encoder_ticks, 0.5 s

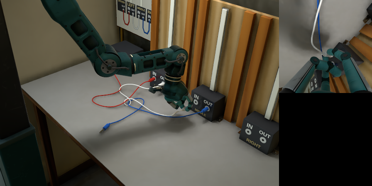R joints 22 22 70 -10 -104 -21, 508 -188 882, 43 -11 -90, 90 1 43, 23, tips 0 30 106, 12 7 154, -13 8 154. Torso joints 814. Base. Camera -311 -823 1638, 56 61 -56, 74 -67 1
2303,2301,2843,1929,869,1811,23,0,30,106,12,7,154,-13,8,154,814,0,0,2048

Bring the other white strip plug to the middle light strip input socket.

2299,2312,2822,1928,880,1816,8,0,29,106,-2,-1,146,-1,1,148,814,0,0,2048
